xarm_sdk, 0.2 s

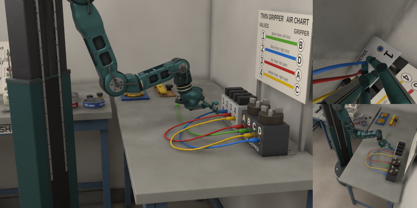R 442 363 55, 62 53 -58, 43 38 82, 21, tips 0 35 135, 11 6 159, -8 4 158. Base. Camera 908 -1158 526, -41 87 -27, 90 43 -1
arm.set_servo_cartesian([441.9, 363.0, 54.6, 125.3, 0.2, 131.0])
arm.set_gripper_position(122)
arm.move_thumb(0.0, 35.3, 134.9)
arm.move_index(10.9, 6.3, 159.4)
arm.move_middle(-7.6, 4.4, 157.7)
base.move(0.0, 0.0, 0.0)

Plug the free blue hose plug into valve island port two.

arm.set_servo_cartesian([436.6, 359.4, 54.8, 125.3, 0.2, 131.0])
arm.set_gripper_position(35)
arm.move_thumb(0.0, 35.6, 135.3)
arm.move_index(3.2, 1.9, 156.3)
arm.move_middle(3.1, -2.0, 152.1)
